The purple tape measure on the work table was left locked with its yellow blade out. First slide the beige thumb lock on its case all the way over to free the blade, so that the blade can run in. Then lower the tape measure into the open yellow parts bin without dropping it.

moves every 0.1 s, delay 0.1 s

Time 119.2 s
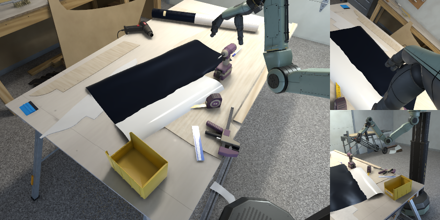C547 R570617475500600500417500556115t519487648i527625649m505626650r484626645e614624408

hold
Rm500498500
Ri497500500m500477498r500488501
Ri495500500m501448482r500451492
R500500500i493500499m502436455r502430465
Rm502453450r503440438
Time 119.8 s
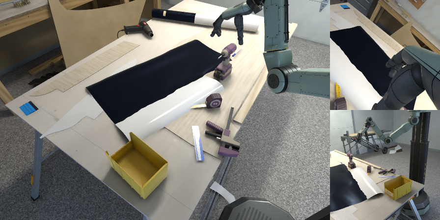C547 R570617475500600500417500556099t519487648i524624649m506586640r483592643e614624408

Rm502480464r504472445
hold
Rm500498492r500500491
Rt500501500i500503499m500500494
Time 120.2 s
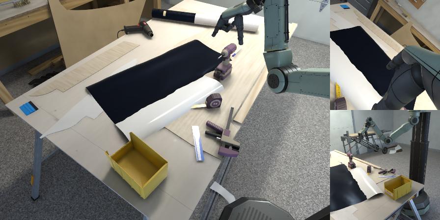C547 R570617475500600500417500556080t520487647i520621650m508553594r487548581e614624408

R499506500500498499500m500500496
R498517501500495497500
R496530502499491495500
R495541502499488493500
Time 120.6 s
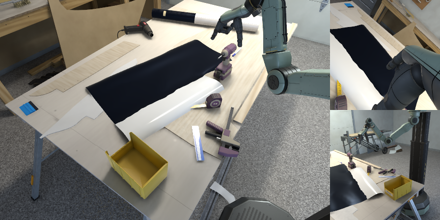C547 R570622475503600500414503552079t520488648i520621650m508553590r487548580e614625407

R495550500499485491500
R495555498498483491500
R495557495498482492500
R496557493499482493500
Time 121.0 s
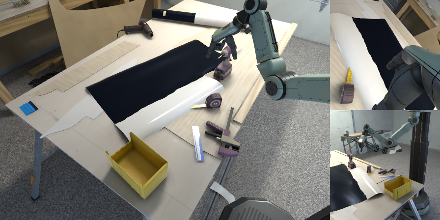C547 R568645475516599499406516530079t520488648i520621650m508553590r487548580e612629404

R498558490499482493500
R499556488498482493500
R499552487498483494500
R500545487498485496500
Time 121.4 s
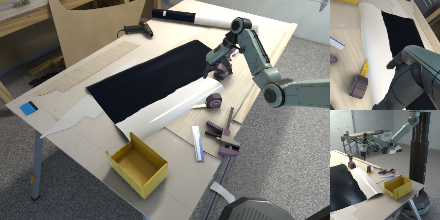C547 R568670471527596502404527502080t520488648i520621650m508553590r487548580e611634399

R501535489498488497500
R501525492499492498500
R500514495500496499500
hold
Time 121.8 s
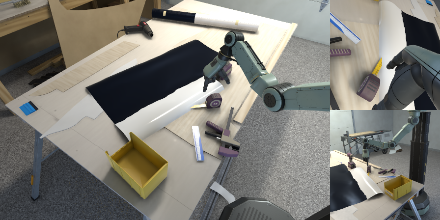C547 R568684467531595504406531486080t520488648i520621650m508553590r487548580e610637395

hold
R501499500500500500500
R501500500
hold
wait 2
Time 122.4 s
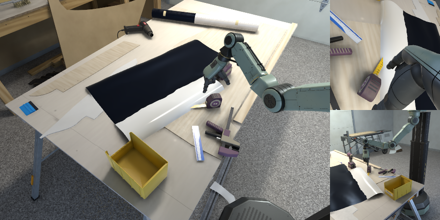C547 R568685466531595505406531486080t520488648i520621650m508553590r487548580e610637395

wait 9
R501511500
R503524500
R503534499
R502537499
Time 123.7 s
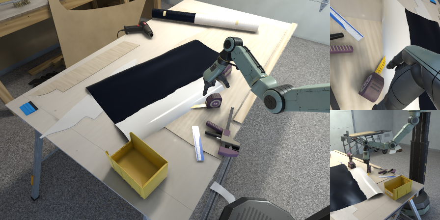C547 R569692466531595504406531486080t520488648i520622650m508553590r487548580e611638395

R501533499
R500527500
R500520500
R500514500
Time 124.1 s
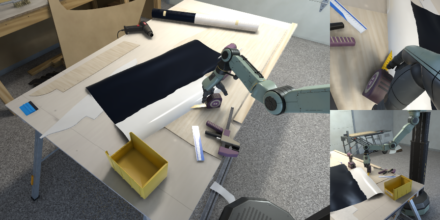C547 R569706466531595504406531485080t520488648i520622650m508553590r487548580e611639394

R500508500
hold
hold
Rm500500502
R501502499
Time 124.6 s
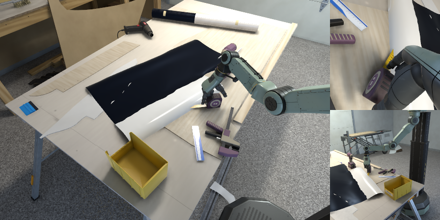C547 R569708467531595505406531486080t520488648i520622650m508552588r487548580e611639394

Rt500505501i500499500
Rt500509501i500495500
hold
Rt500506500
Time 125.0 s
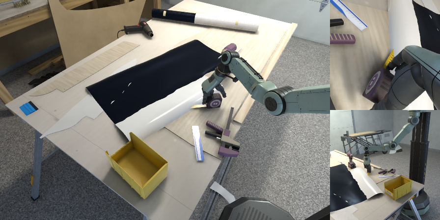C547 R569708466530595505406531486067t520497649i520614651m508552588r487548580e611639393

Rt500505500i500507498
Rt500506500
Rt500506500
Rt500506500
Rt500502500i500502499
Rt500509501i500495501m500500499r500500498
Rt500519501i500486503m500500497r500500496
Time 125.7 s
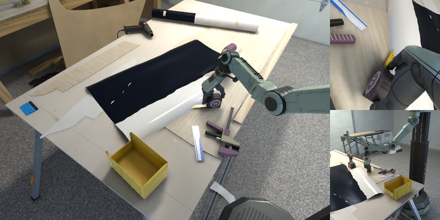C547 R569708466531595505406531486062t520503648i520617651m508552588r487548580e611639393

Rt501528499i501478502m500500496
Rm500500496r500500496
R500501500499500501500i501478502m500500496r500500497
R500500500499500503500i501477502m500500496r500500497
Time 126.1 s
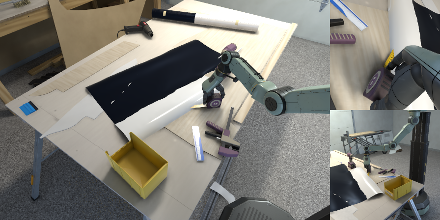C547 R570708466531595505406531486058t520506649i520614652m508552584r487548576e612639394

R500500499499500504500m500500496r500500497
R500500499499500504500m500500496r500501497
R500499500499500504500
R500499500499500504500m500501497r500501497
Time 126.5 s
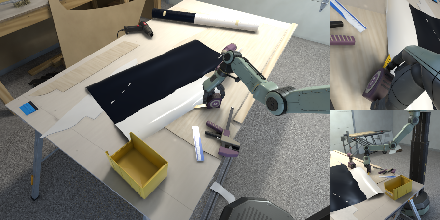C547 R570707466525597504404526485056t520507649i520613652m508552579r487549572e613640394

hold
R499500499500500501500
Rm500501499r500501498
hold
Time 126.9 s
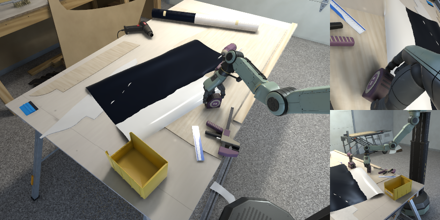C547 R569707467522597503404522485056t520508649i520613652m508553576r487550569e614640393

hold
Rr499501499
hold
hold
R500489500
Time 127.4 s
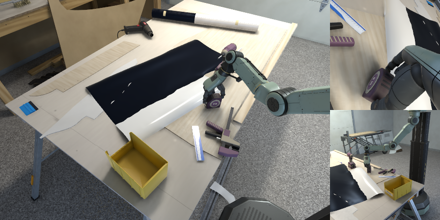C547 R569707466522597503404523485057t519508649i520613652m508554576r486551567e614640393

R499475499
R493461497500501500500
R484453492499503498500
R470457484499505496500
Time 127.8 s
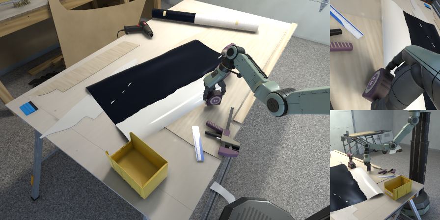C547 R567695465522597503404523486057t519508649i520613652m508554576r486551567e613640393

R457468478498508495500
R450477472498509494500
R449480470498510494500
R450482468499510495500
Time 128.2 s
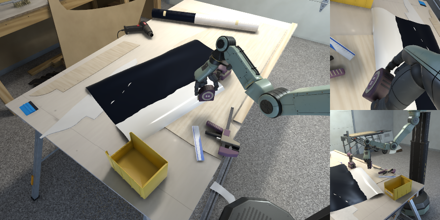C547 R552683456529596499404529496057t519508649i520613652m508554576r486551567e604639390

R452483467500510496500
R453484465500510497500
R453485463501510498500
R454488461501510498500
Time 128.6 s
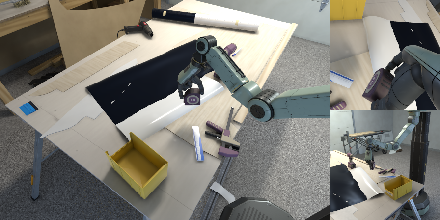C547 R531676441535593493407536510056t519508649i520613652m508554576r486551567e592637384

R456490459502510498500
R457491458502510499500
R458493456502510500500
R460494455502510501500
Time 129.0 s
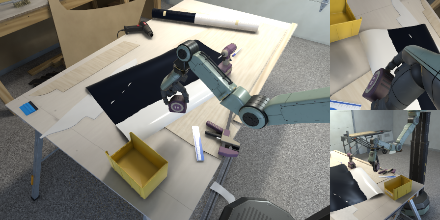C547 R511672423536593490411538526056t519508649i520613652m508554576r486551567e581636375

R462495454503510502500
R464497453503510502500
R465498451502510502500
R467498450502509503500
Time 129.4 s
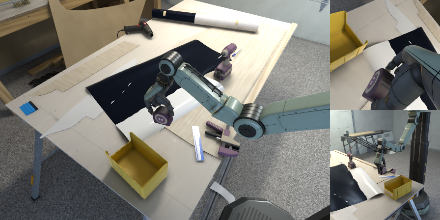C547 R492670400533594488416535543056t519508649i520613652m508554576r486551567e571636360

R468498448502509504500
R471499448502510505500
R473498448502510506500
R477498450501509506500
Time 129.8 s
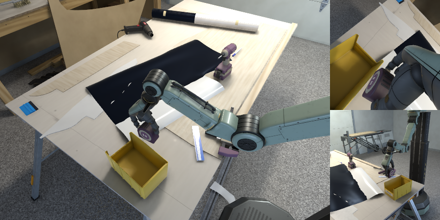C547 R480670380526596486421529554056t519508649i520613652m508554576r486551567e568636351

R480498455501507505500t502523499i500477502
R485499466501505504500
R490499478500504503500
R496499490
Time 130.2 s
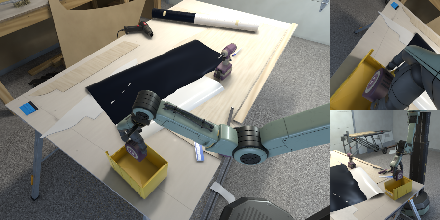C547 R470670360517598486426522564056t520509649i519614651m508554576r486551567e565636339

R499498497
hold
hold
R501508500
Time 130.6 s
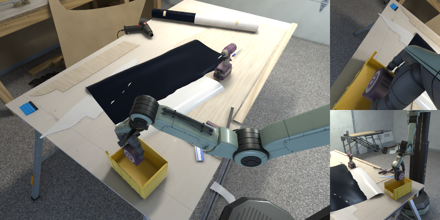C547 R469670358516598485427522565056t520509649i519614651m508554576r486551567e565636339

R501519500
R501531501
R501537501500501500500
R501540501
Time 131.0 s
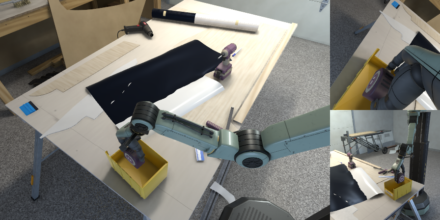C547 R469681358517597485427522565056t520509649i519614651m508554576r486551567e568639338

R501540500t500521498i502476502
R501537500
R501532500
R500522501
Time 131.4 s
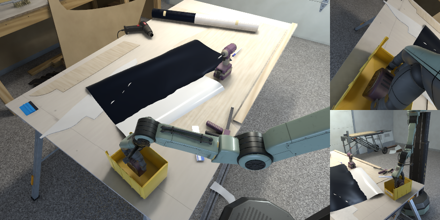C547 R470696358517597485428523565056t520508649i520613652m508554576r486551567e570641338

R500514501
R500509500
R501509500500500500500
R501508500
